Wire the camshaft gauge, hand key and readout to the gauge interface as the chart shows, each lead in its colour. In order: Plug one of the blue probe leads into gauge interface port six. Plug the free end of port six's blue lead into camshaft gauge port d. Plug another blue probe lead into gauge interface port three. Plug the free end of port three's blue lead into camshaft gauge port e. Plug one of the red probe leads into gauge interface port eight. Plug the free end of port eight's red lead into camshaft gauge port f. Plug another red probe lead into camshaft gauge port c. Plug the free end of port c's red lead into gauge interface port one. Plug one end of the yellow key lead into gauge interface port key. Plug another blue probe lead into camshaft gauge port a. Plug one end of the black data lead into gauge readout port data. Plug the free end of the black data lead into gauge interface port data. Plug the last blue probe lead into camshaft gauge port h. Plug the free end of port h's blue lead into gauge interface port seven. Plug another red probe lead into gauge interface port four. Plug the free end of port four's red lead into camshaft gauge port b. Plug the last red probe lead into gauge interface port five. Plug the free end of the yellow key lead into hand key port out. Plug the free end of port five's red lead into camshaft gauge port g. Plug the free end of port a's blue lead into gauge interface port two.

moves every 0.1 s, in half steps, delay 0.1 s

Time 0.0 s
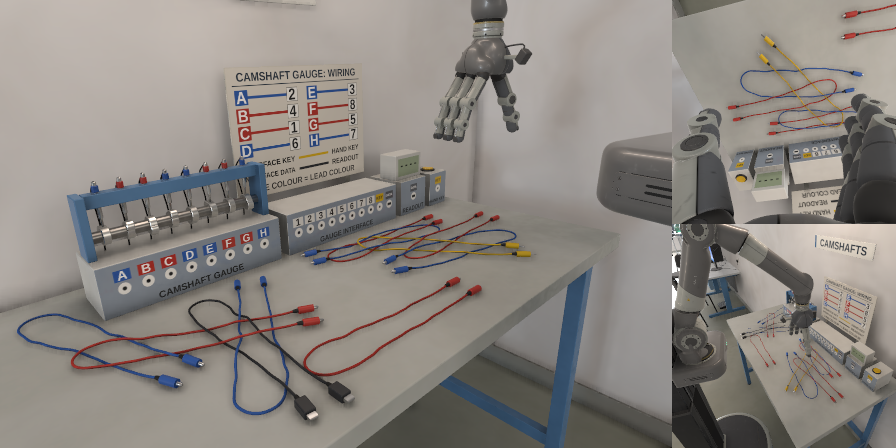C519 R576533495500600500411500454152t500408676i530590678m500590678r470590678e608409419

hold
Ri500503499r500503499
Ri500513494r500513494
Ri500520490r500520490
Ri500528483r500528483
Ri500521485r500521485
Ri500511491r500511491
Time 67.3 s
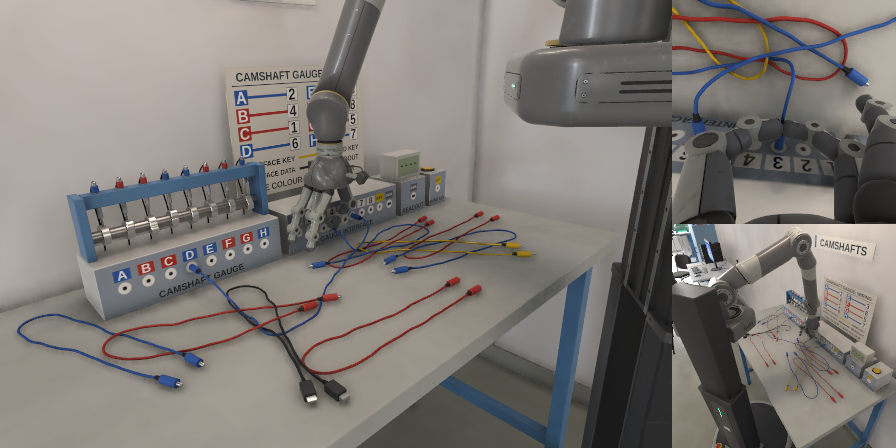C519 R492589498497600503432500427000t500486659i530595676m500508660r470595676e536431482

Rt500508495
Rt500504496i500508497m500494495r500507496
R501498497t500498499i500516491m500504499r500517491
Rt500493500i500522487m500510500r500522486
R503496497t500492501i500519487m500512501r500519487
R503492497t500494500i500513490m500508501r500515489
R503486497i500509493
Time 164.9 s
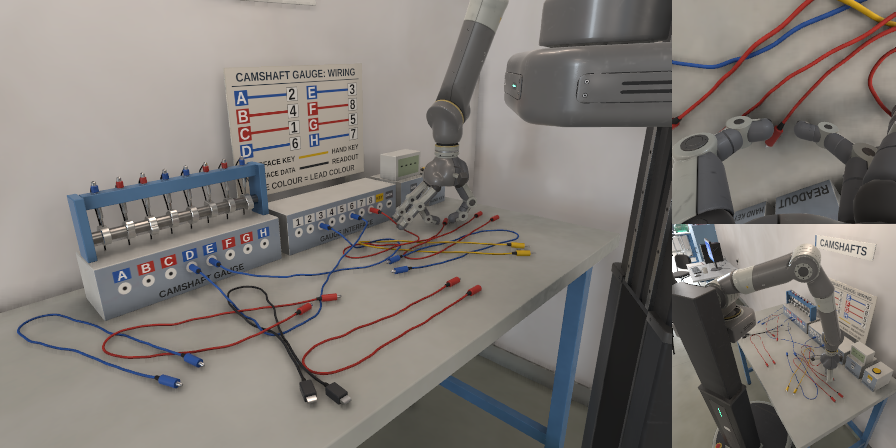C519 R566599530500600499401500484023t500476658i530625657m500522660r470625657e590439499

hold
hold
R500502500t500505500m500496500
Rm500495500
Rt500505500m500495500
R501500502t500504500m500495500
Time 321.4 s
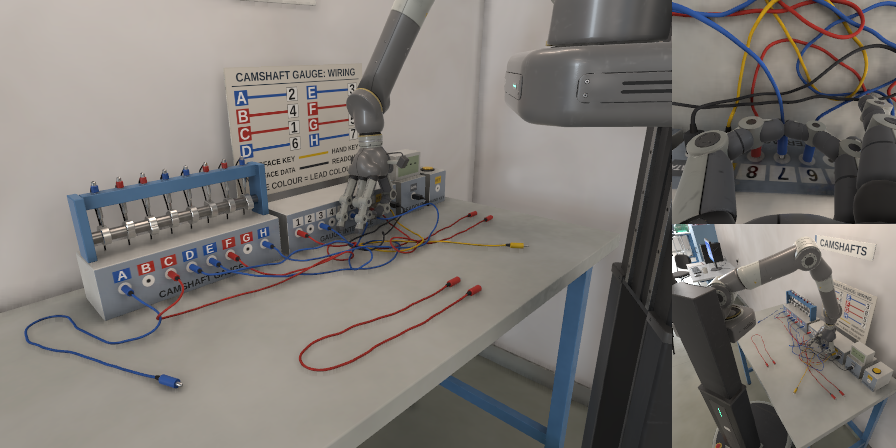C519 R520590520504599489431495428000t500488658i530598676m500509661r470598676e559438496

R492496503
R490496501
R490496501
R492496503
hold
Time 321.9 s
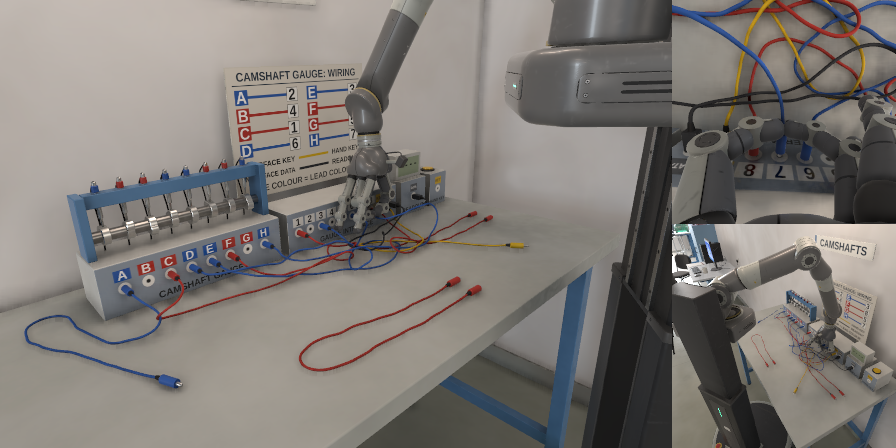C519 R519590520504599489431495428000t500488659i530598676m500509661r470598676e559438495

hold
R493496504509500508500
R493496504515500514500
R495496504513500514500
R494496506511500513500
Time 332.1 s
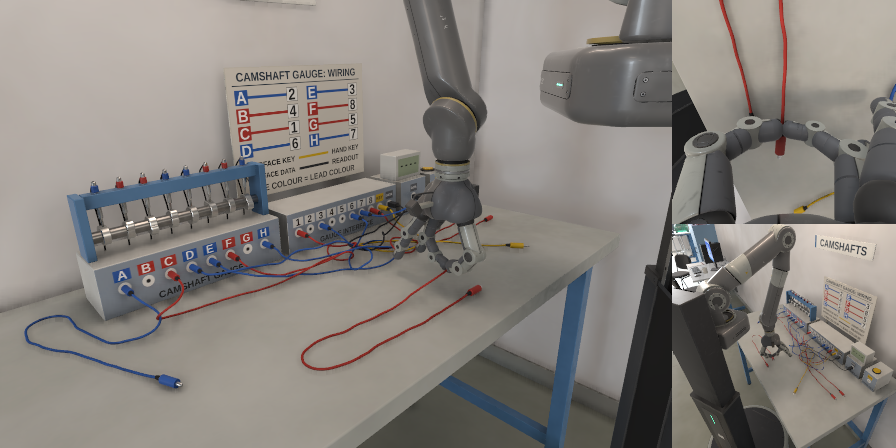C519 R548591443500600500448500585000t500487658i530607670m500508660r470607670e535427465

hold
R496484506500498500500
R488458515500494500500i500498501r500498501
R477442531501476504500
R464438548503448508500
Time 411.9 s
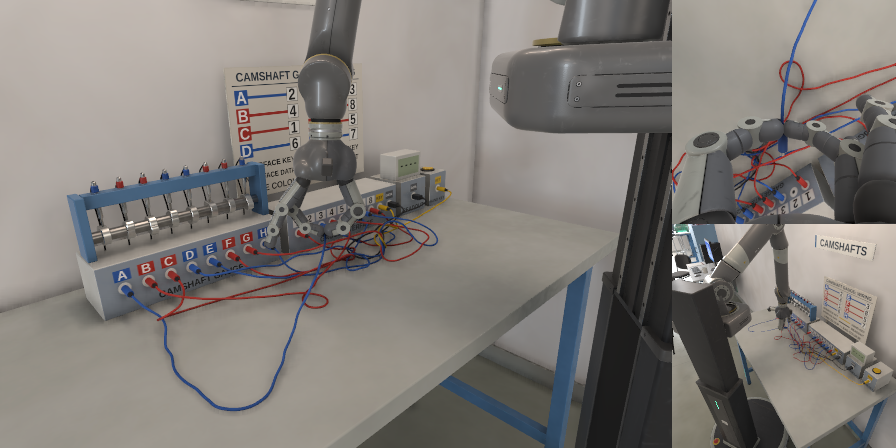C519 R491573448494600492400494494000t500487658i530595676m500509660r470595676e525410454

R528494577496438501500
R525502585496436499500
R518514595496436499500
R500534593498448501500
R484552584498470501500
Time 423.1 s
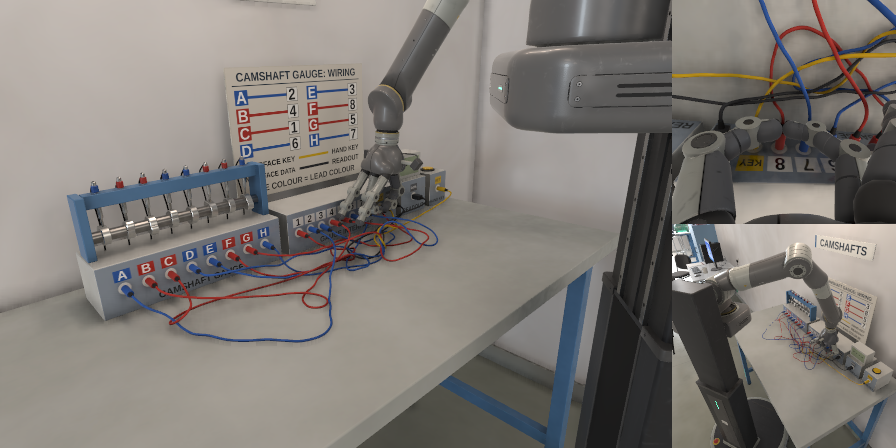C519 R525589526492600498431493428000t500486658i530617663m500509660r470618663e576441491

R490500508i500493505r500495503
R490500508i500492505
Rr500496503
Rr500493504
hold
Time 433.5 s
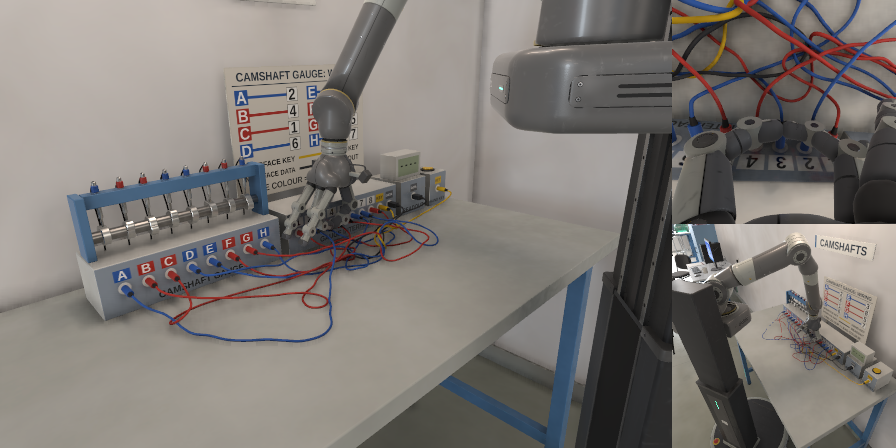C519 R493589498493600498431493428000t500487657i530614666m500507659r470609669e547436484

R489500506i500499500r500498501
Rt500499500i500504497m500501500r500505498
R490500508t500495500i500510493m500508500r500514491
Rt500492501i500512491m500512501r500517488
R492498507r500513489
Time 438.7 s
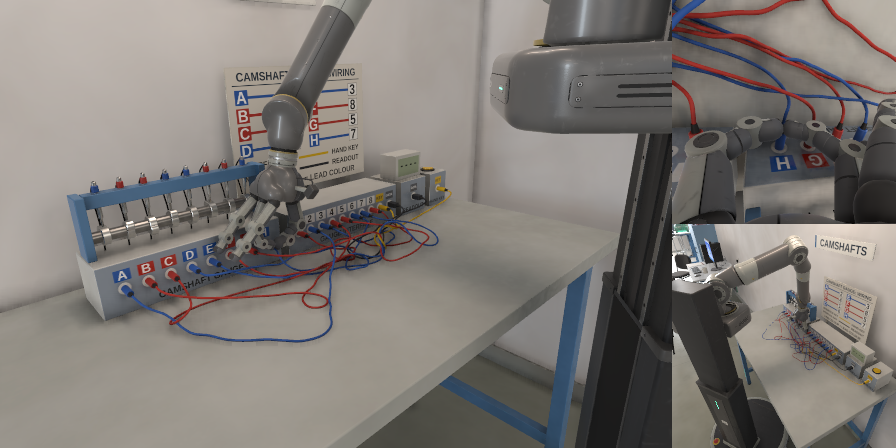C519 R462589471483598488433479429000t500487659i530615665m500509661r470612667e531441478

Ri500495503r500497502
Rt500503498m500496498r500498501
Rt500501499i500499501m500499499r500500499
R491498510t500499500i500503498m500501500r500502498
Rt500498500m500502500
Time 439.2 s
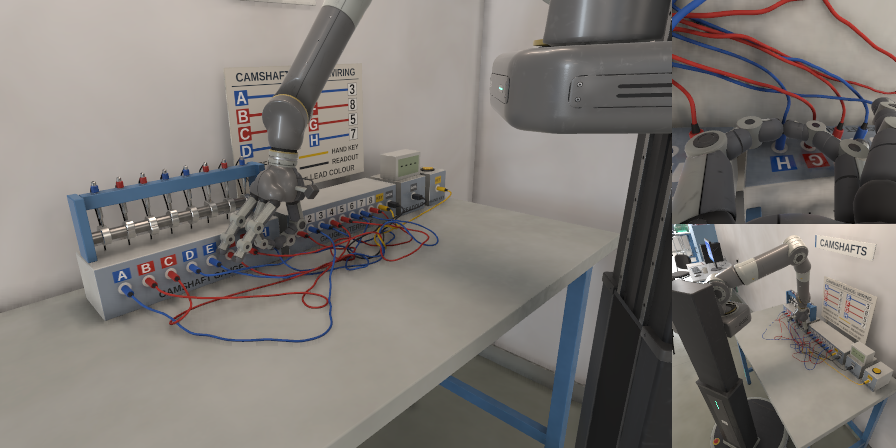C519 R462589471483598488433479429000t500487659i530609668m500509661r470605671e531440478

R492496507t500496500m500504500
R494492506t500495500m500505500
R496484506t500486500i500506496m500512500r500508495
R504470499t500482500i500509493m500514499r500510493
R514460487500498500500t500482500i500509493r500511493
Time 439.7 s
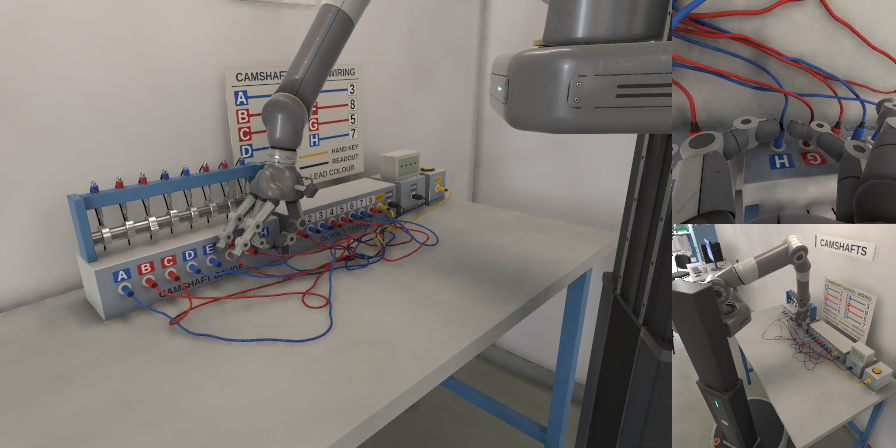C519 R462588471483598488433479429007t500483659i530613666m500513661r470608669e531439478

R532460457499494498500t500495499i500506495m500505500r500509494
R543460435503490497500t500502499r500507495e502440470
R542462420506484494500i500502498e484436453
R533466412508478491500t500503500r500502498e467440440
R524468409507476489500t500502500e460444431
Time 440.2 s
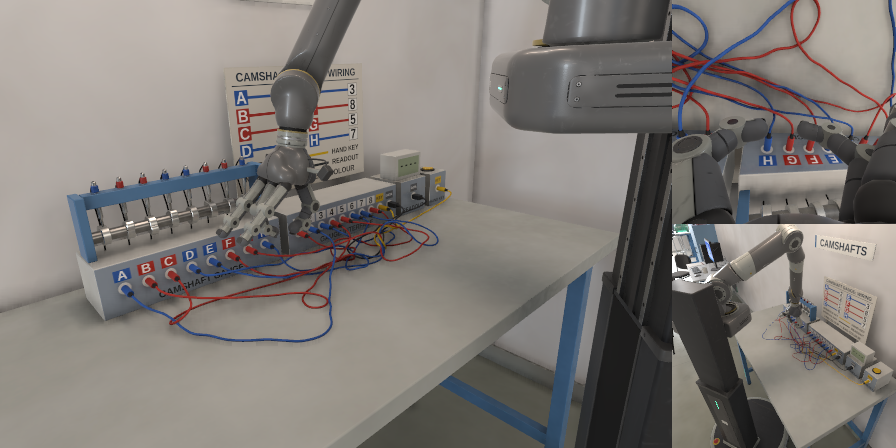C519 R470578461485598489436482425033t500470658i530623658m500525660r470623659e532424471

R521468406509474489500r500501499e458450428
R518466405509474489500e461454423
R519468407509476490500e465456421
R517468408510476492500e471460421
R516470410508478493500e477466426
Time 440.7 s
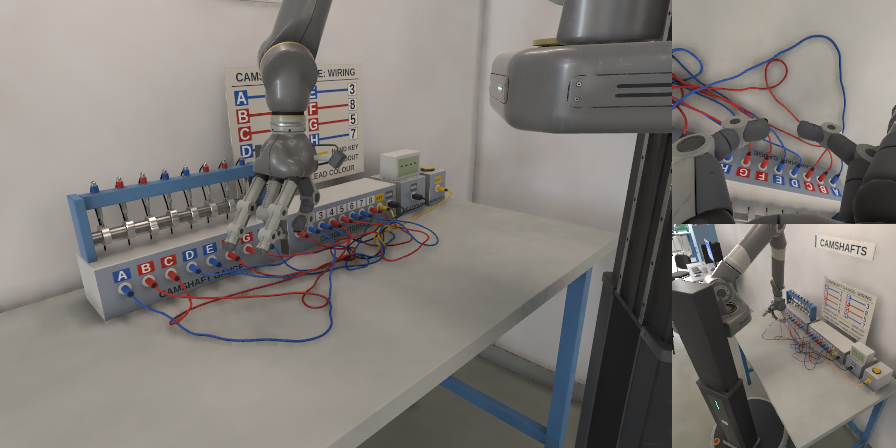C519 R477568433496600496457494410030t500472658i530625657m500525660r470624657e521410450

R514474423504486494500
R512480441503494497500
R509486459
R507490470
R501494485
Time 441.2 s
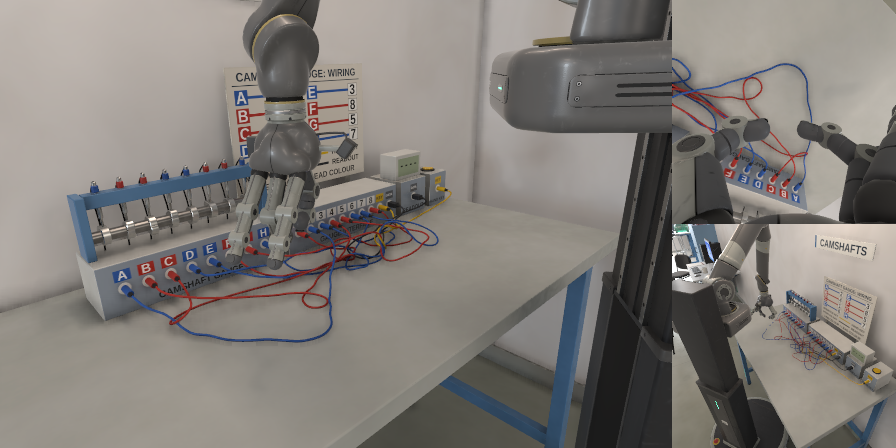C519 R480561415500600501467501406030t500472658i530625657m500525660r470624657e518403434

hold
hold
hold
R502500499
hold
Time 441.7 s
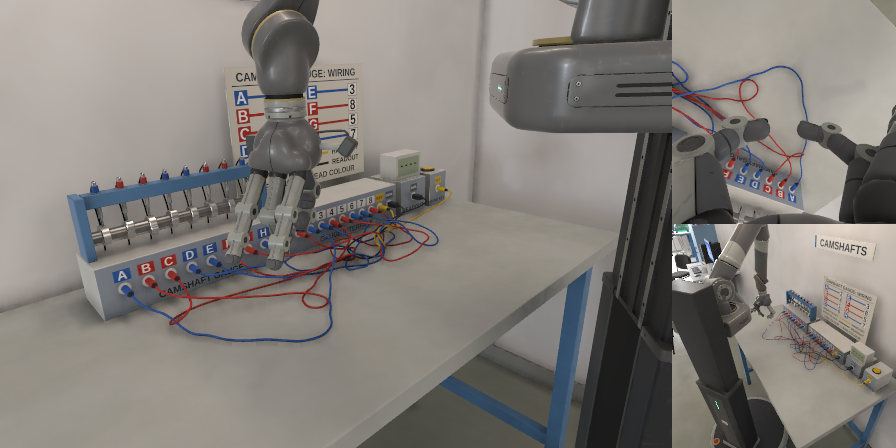C519 R481561413500600500467500406030t500472658i530625657m500525660r470624657e518402433

hold
hold
hold
hold
hold
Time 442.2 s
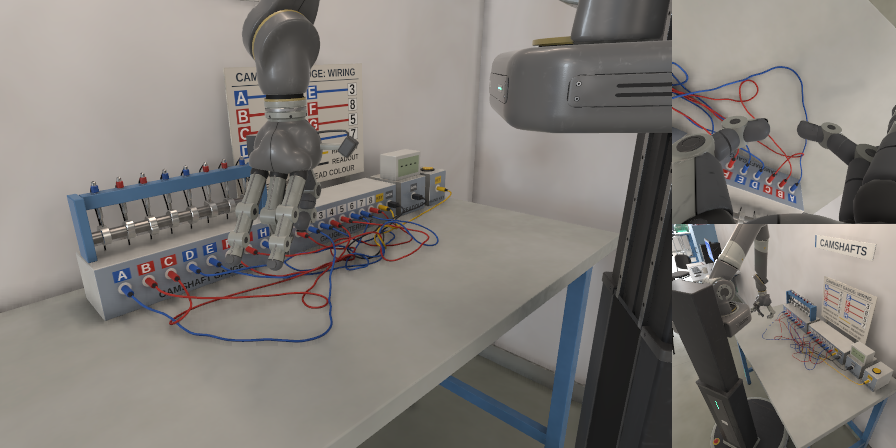C519 R481561413500600500467500406030t500472658i530625657m500525660r470624657e518402433

hold
hold
hold
hold
hold
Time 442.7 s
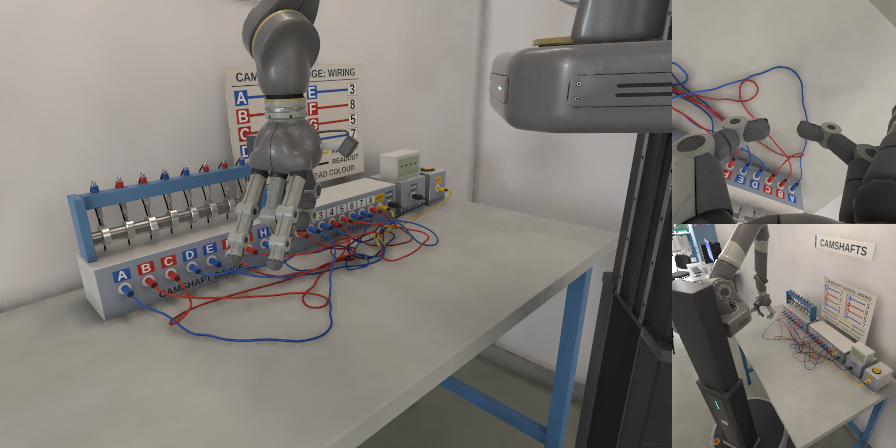C519 R481561413500600500467500406030t500472658i530625657m500525660r470624657e518402433

done
